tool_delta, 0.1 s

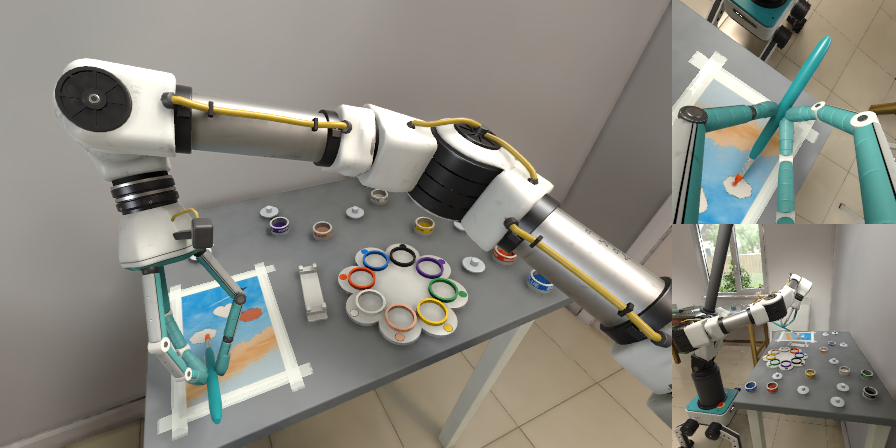R -150 378 194, 23 87 -44, -88 -1 -48, 6, tips 0 -13 198, 4 6 197, -5 6 197. Base. Camera 441, 1 62 79, 100 -1 0

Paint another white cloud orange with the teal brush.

R498513500500500500494t500515495i489490494m513490494 B500500500
